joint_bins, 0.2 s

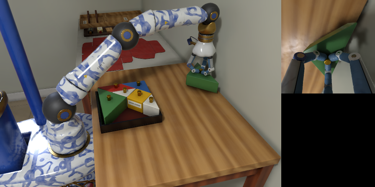R joints -22 48 -32 43 23 92 15, 644 105 920, 1 0 -100, 97 -24 1, 8, tips 0 -13 132, 9 5 132, -11 6 132. Torso joints 363. Base. Camera 208 -649 1384, 18 81 -56, 97 -23 -2

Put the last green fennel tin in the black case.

119 103 122 158 122 124 135 0 128 128 128 128 128 128 129 128 128 128 128 128 128
